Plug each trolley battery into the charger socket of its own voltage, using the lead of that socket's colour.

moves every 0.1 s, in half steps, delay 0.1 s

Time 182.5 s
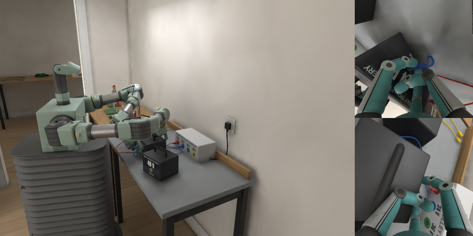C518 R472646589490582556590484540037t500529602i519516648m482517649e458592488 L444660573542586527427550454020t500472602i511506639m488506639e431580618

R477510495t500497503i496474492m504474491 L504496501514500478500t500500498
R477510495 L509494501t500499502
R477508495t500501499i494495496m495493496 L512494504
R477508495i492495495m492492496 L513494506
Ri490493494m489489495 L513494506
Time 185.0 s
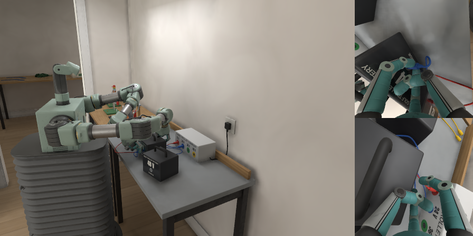C518 R476648592488582556590485541031t500528602i517511646m481511647e459594493 L443661572545584529429554455018t500472599i512501641m489500642e431579615

hold
hold
L495496498
L492496496
hold
L492496496
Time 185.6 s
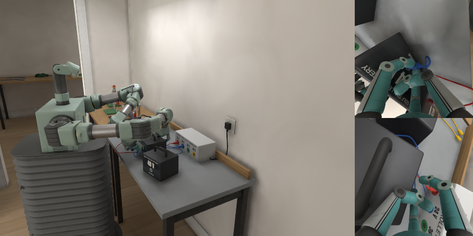C518 R476648592488582556590485541031t500528602i518511647m482511646e459594493 L443661572545584529429554455018t500472600i511500642m489499642e431579615

hold
hold
Lt500500503i509494498m491494498
Li511494498m489494498
Li512494498m488495498
Li513493501m487493501
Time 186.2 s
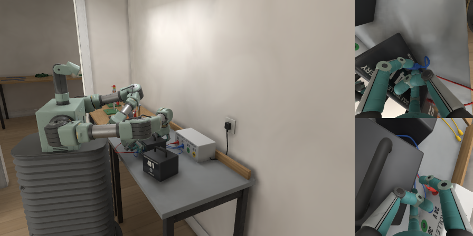C518 R475648592488582556590485541031t500528602i518511647m482511646e459594493 L442661571545584529429554455023t500472601i515496640m485495640e432579614

Li503495504m497496504
Li496497505m503498505
Li493500504m507500504
Li495500503m505500503
Lm503500502
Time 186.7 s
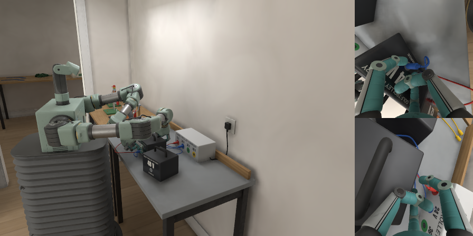C518 R476648592488582556590485541031t500528602i518511647m482511646e459594493 L442661571545584529429554455034t500472602i521490644m479490645e431579614

hold
Li499500501
hold
hold
hold
R498484501 L494480500
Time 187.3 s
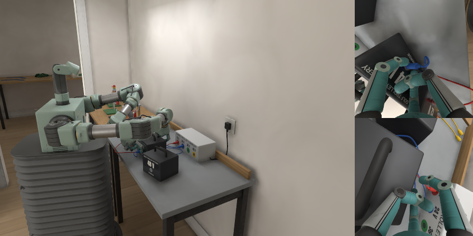C518 R475648592488582556590485541031t500528602i518511647m482511646e459594493 L442661571545584529429554455031t500472602i518490647m481490647e431579614

R499468498 L489456500
R502446487499500498500 L482422504499496503500
R501430468498502494500 L477392514496490506500
R498430441494504489500 L474374528493482509500
R495438415492506484500 L474366547489478512500e444428588
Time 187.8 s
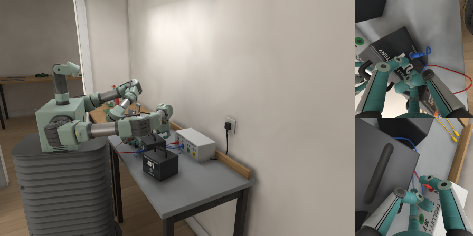C518 R476640590490582556590484540031t500528602i518511647m482511646e458590491 L440649572543585529429552453031t500472602i518490647m481490647e429572616

R491452397490508482500 L481376572489478512500e433440610
R492460386489508481500 L491392596491484512500e420452628
R491466384489508481500 L508420618e412470637
R491470382489508481500 L519446633498500505500
R491470382489508481500 L528464641499506503500
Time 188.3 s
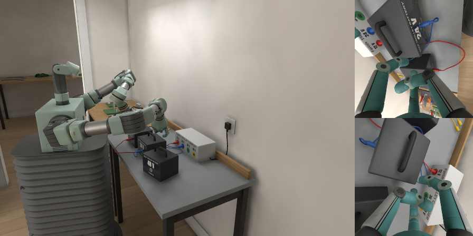C518 R476632570503586551590475537031t500528602i518511647m482511646e455579474 L438628588534590528432544442031t500472602i518490647m481490647e416560637

R490472381489508481500 L534474645500508500500
R490474381488508479500 L536480646502510499500
R490476381488508479500 L536482646502510499500
R490478381486510479500 L539488647502510499500
R492480380489510481500 L541494647502510499500
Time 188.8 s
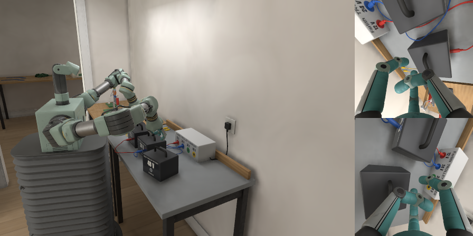C518 R475627547518588544587465534031t500528602i518511647m482511646e446573455 L445624616535590526428543446031t500472602i518490647m481490647e396562661

R491480378489510481500 L545506645502510499500
R491482378489508481500 L546516643502510499500
R489482379489508481500e432496416 L549526640500510500500
R490482381489508481500 L550536637500510500500
R492482380489508481500 L553546634501510497500
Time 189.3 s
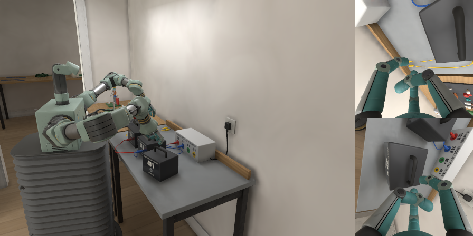C518 R474624523532588536584456532031t500528602i518511647m482511646e434571437 L455626643536590523424543451031t500472602i518490647m481490647e381570675

R492482380489508481500 L554556629501510497500
R492482380487508481500 L557564626501510497500
R490482381487508481500 L558568622502510499500
R492482386489508481500 L557572620502510499500
R493484394490508482500 L557576614502510499500
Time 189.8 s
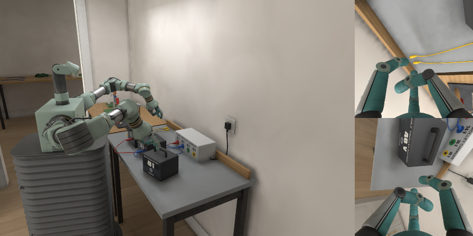C518 R473621502543585528580449531031t500528602i518511647m482511646e419575421 L465637665538590521422543455031t500472602i518490647m481490647e377580680

R493488413491508486500 L552588600
R495490436494506489500 L546596582501506497500
R495492461495504493500 L533592556
L520576533
R497496492 L510548516
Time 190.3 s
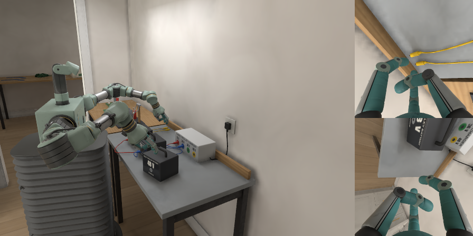C518 R473618486553582522576443531031t500528602i518511647m482511646e408582412 L475655685539590519419544460031t500472602i518490647m481490647e382590680

hold
hold
L497500499500500500500
hold
hold
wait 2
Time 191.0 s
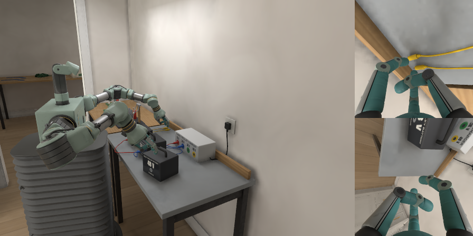C518 R473618485553582521576443531031t500528602i518511647m482511646e408582412 L476660686539590519420544460031t500472602i518490647m481490647e384593680

hold
R497496499
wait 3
R497498499
hold
hold
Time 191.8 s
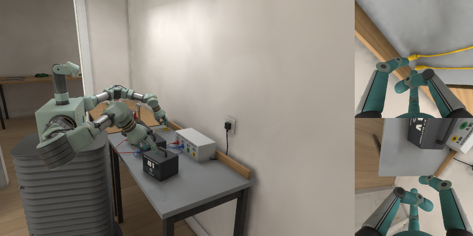C518 R473618485553582521576443531031t500528602i518511647m482511646e408582411 L476660686539590519420544460031t500472602i518490647m481490647e384593680

L502510499500498500500
L504522501
L504534501
L504536501500498500500
L502534499
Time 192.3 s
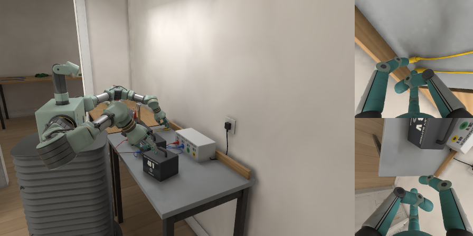C518 R473618485553582521576443531031t500528602i518511647m482511646e408582411 L477664686539590520420544459031t500472602i518490647m481490647e385595679

L499530498
L497520499
hold
hold
hold
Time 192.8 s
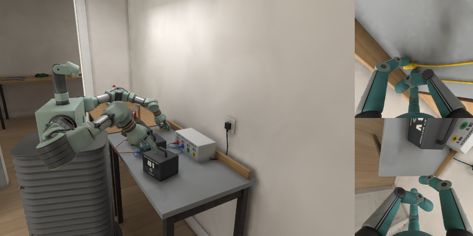C518 R473618485553582521576443531031t500528602i518511647m482511646e408582411 L477669686539590520420544459031t500472602i518490647m481490647e386597679

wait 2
Li492504500m508504500
Li478513487m522512488
Li477513485m523513485
Li477512484m523512484
Li476507483m524507483
